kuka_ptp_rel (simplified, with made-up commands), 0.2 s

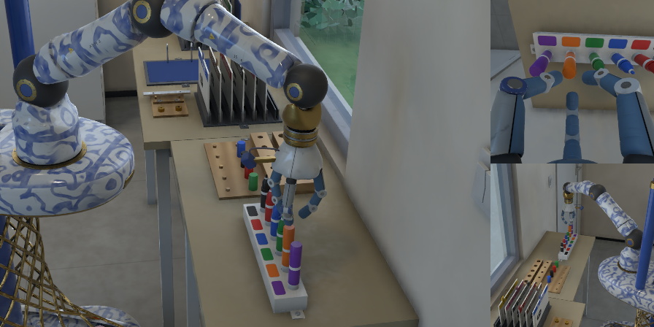R joints 7 50 -18 59 13 74 -108, 627 -167 154, -3 -1 -100, 8 100 -2, 28, tips 0 -23 145, 19 12 146, -18 10 145. Torso joints 509. Base. Camera 758 -1243 867, -18 85 -49, 98 22 3

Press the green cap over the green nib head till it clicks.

PTP_REL {A1 -3.13, A2 -5.59, A3 0.86, A4 6.40, A5 -1.84, A6 -1.17, A7 -2.00}
GRIP(39.1)
